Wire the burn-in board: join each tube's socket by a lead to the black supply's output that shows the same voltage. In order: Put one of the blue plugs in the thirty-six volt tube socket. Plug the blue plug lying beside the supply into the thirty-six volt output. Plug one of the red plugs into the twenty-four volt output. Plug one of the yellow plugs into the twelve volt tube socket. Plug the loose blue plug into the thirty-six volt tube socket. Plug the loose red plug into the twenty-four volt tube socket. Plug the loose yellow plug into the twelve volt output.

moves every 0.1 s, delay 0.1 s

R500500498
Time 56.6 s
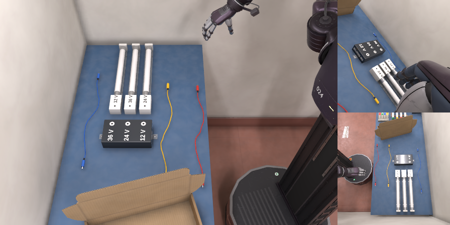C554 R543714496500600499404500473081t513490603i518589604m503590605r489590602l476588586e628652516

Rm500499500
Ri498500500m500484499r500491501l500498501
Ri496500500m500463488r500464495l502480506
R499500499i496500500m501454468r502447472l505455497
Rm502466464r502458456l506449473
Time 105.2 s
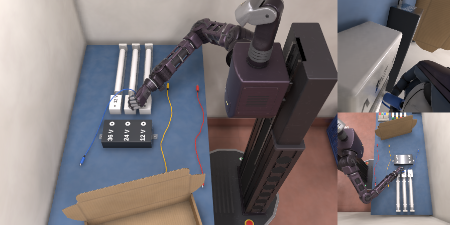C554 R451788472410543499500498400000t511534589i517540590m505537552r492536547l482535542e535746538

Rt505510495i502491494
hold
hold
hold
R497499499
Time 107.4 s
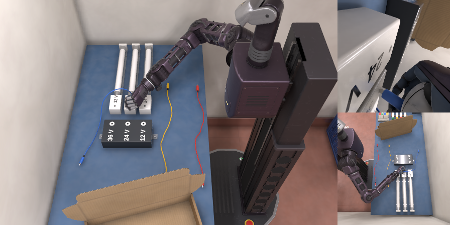C554 R448786471410543499500498400000t513533590i516542591m505537557r492535550l482534545e532744538

R502490500
R501492500i501497499
R501496499t502506497i501493496
Rt503510494i502490493m500500499r500501498l500501499
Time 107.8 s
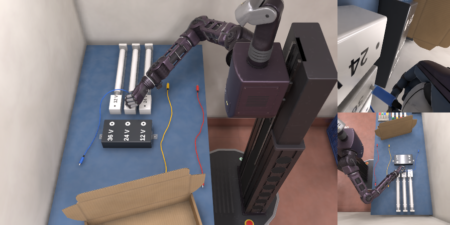C554 R448783471410543499500498400000t513533590i517541591m505537557r492534551l482533546e532742539

Rm500500498r500500498l501501498
Rt503511495i501490494m500500497r500500498
Ri502490494r500501498l500501498
R499499496m500501498
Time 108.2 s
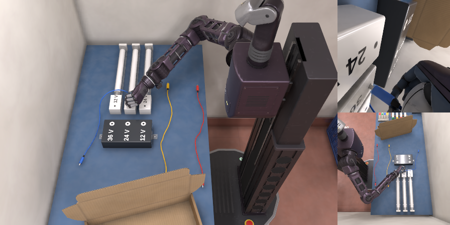C554 R448783471410543499500498400000t512534590i517541591m505537555r492535549l482534544e532742539

R498498494i502490493
R498495494m500501499r499501499l500500499
R499494496
hold
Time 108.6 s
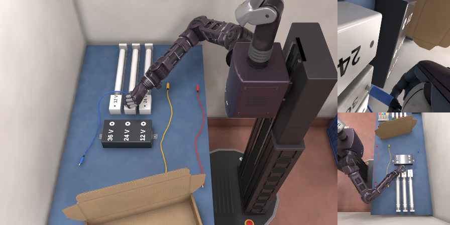C554 R448782469410543499500498400000t512534590i516541592m505538553r491536547l482535543e531742538

hold
hold
hold
hold
hold
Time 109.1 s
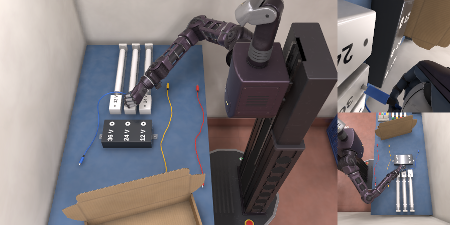C554 R448781469410543499500498400000t512534590i516541592m505538553r491536547l482535543e531742538

R501501499
R501503498
R501504498
R501504498
R501505498
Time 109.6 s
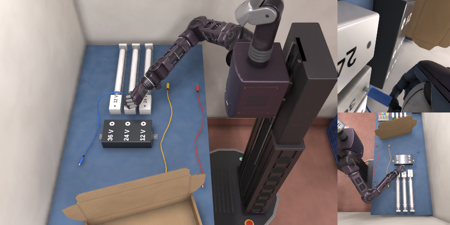C554 R448782469410543499500498400000t512534590i516541592m505538553r491536547l482535543e531743538

R501505498
R501504499
R500504499
hold
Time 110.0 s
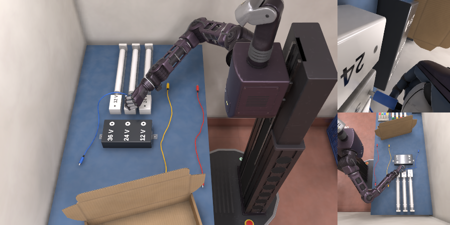C554 R448784469410543499500498400000t512534590i516541592m505538553r491536547l482535543e531744537

Rt503506497i501496497m500500499r500500499l500501499
Rt502502499i500500499
Rt502501499m500499502r500499502l501499502
Ri500500499m500499504r500499504l501498503
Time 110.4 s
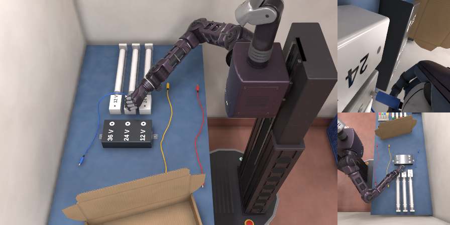C554 R448784469410543499500498400000t512534590i516542591m505538553r491536547l481535542e531744537

R503501500t502502499m500499504l501499503
R507504502r500499502
R513506503l500500501
R520505504500499499500
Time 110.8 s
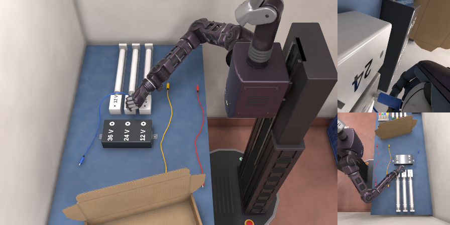C554 R450786470410543499500498400000t513534590i517542591m505537557r491535551l482534545e534745537

R527503504
R531501503501498498500i501496498
R532500501501498498500t503508496i502491495m500500501
R532499499501498497500t503514491i502487490m500500499r500500499
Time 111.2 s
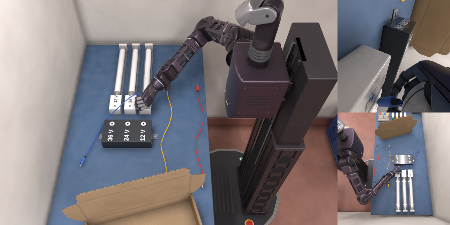C554 R462787471411545498502498400000t513534590i517541591m505537557r491535551l482534546e542744541

R531500498500498496500t504516489i503485488m500501498r500501498l500500499
R530499496500497496500t505517490m500500498l500501498
R529500493500497496500m500500498r500501498
R528501491501496496500m500500498r500501498l500501498
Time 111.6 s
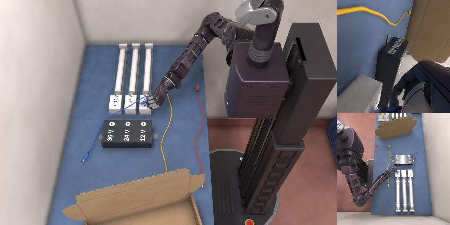C554 R473787470413550495505498400000t512535590i516541591m506537555r491536549l481535544e548741544

R527505489501496496500t505516489
R525510488501496495500m500501499
R524514487501496495500
R523516488501496495500
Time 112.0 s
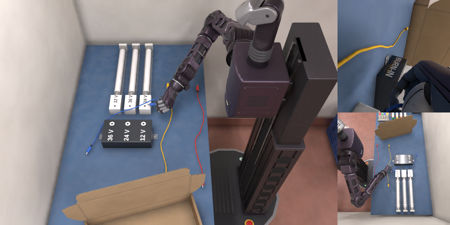C554 R484790465417555491510499401000t512535590i516541591m506538553r491536547l481535543e550741544

R520515490502496495500
R517512491502496494500
R511508493501496495500
hold
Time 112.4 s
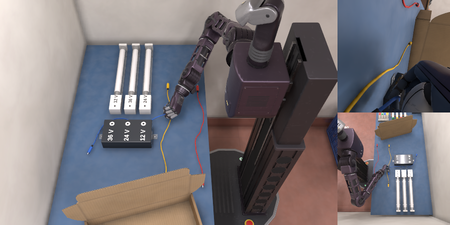C554 R491795462422561488515500401000t512535590i516541591m506538553r491536547l481535543e549742544

R501501499t505514491i503486489
Rt504510495i502490493m500500499r500500499
Rt504507496i502492495
hold
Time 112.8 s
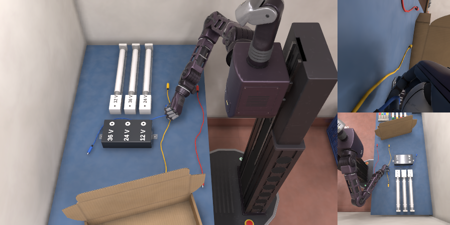C554 R491796462422561487516500401000t512535590i516541592m506538552r491536547l481535543e549742544

R499500500
R496502500
R493504500i502493495m500500501r500500501
R492504500t503500499i500501498m500500502r500500502l501499502
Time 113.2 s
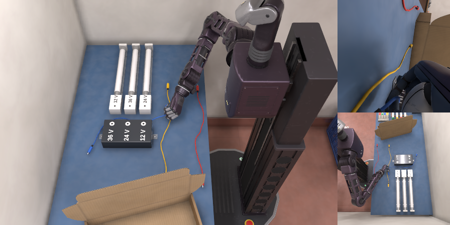C554 R490796462422561487516500401000t512534590i516541592m506538552r491536547l481535543e548742544

R493503500t502491500i498512500m500500505r500498507l501498505
Rt502486501i498517501m500499508r500498504
Ri498514501r500499502
Rm499499505r500500502l500500501
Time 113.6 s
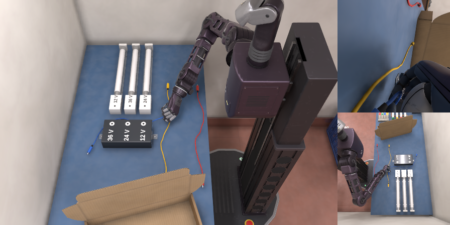C554 R488797462422561487516500401011t514523591i514556592m506537560r492534552l482533547e547742543

Rl500500501
Rl500500501
R500498499500501499500r500500502l500500501
R500493498501503496500l500500501
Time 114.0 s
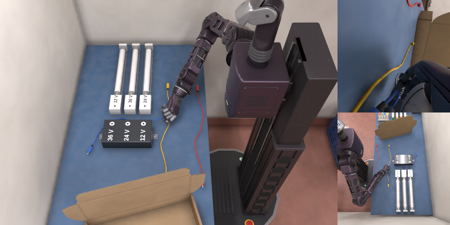C554 R488797462422562487516500401014t514520591i514558592m505536562r492534554l482533549e547742543

R501486497502505492500
R503478496502507487500l501500501
R505471496501509484500
R505466496501510482500
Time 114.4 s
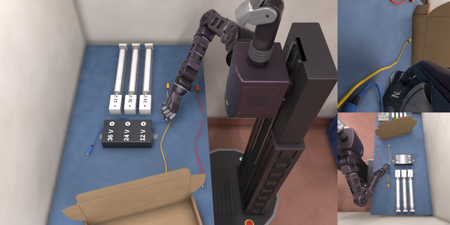C554 R489790461432573495507500400015t514520591i514558592m505536562r492534555l482533550e542738544

R505470496501509484500
R503482497
R502494498500502497500
hold
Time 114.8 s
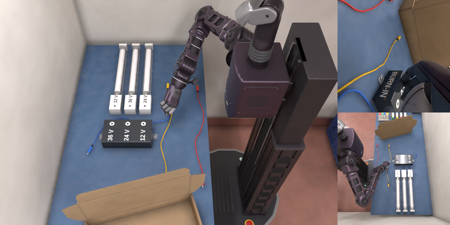C554 R491782461443582501499500400015t514520591i514558592m505536562r492534555l482533550e538735545

R500500499
hold
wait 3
R499500499
hold
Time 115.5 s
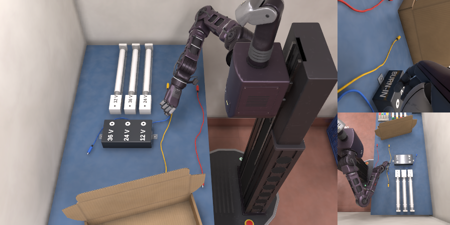C554 R491782461443582501498500400015t514520591i514558592m505536562r492534555l482533550e538735545

hold
hold
R495500497500503497500t500501499i500499499
R487500494500508494500t501506498i501495498m500500499r500500499
R475499489499514490500t500504500i500496500m501500500r500499500
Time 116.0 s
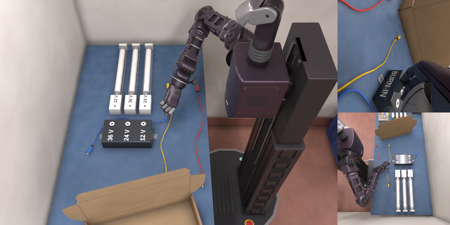C554 R490782460444583502496500400014t514521590i514558591m505536562r492534555l482533550e535736543

R466499486498519487500t501505499i501495499m500500499
R461499484497522485500t500500501i500499501m500500501
R459499484496523484500t500503499i501496499m500501500r500500499
R459499484495524484500t500499501i500501501m500500501r500501500
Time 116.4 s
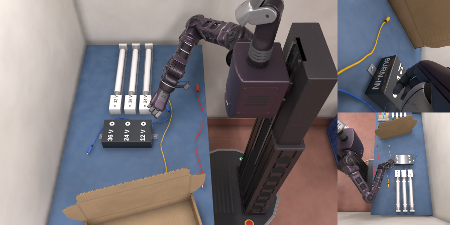C554 R477782456462592511471500404007t515525590i515554591m505536562r492533555l482533550e522742533

R459499485493524485500e470506472
R460499485492524486500r500500501
R459499486491524487500t500499500
R460499486490523488500
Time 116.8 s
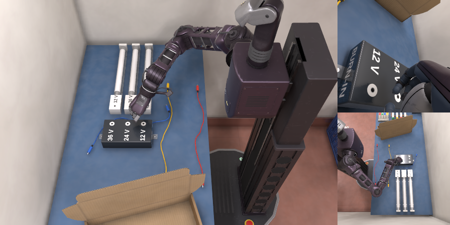C554 R461782450486599510442500419008t515525591i515554592m505536562r492534556l482533550e511745522

R460499486489523488500
R460499486487524489500
R460500486486524491500
R461501487486524492500
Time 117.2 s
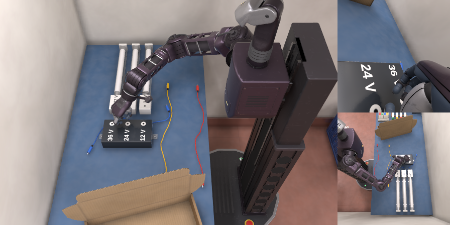C554 R446782444504600495419501442008t515525591i515554592m505536562r492534556l482533550e504747510

R462501488486524493500
R462504488485524494500
R463507488484524496500
R464513488484524498500
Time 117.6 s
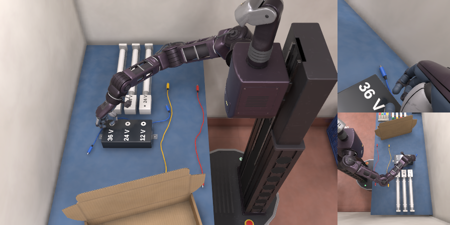C554 R431783439510596473405501470008t515525591i515554592m505536562r492534556l482533550e500749499

R467517489484524499500
R473522489486522500500
R480524489488518501500
R489521490492511501500
